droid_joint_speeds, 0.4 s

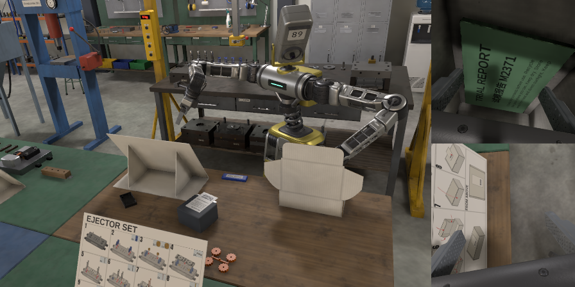R joints 101 42 -91 101 -108 103 -76, 508 -245 271, 31 -36 -88, -75 -66 0, 110. L joints 89 103 -123 118 -84 44 -56, 278 376 33, 20 -36 -91, 87 49 0, 104. Torso joints 478. Base. Camera 1307 1152 939, -51 -73 -46, -79 61 -8

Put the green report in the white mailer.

[0.00, 0.00, 0.00, 0.00, 0.00, 0.00, 0.00, 0.00, -0.04, -0.08, -0.08, -0.07, 0.02, -0.13, -0.04, 0.00, 0.000, 0.000, 0.000, 0.000]
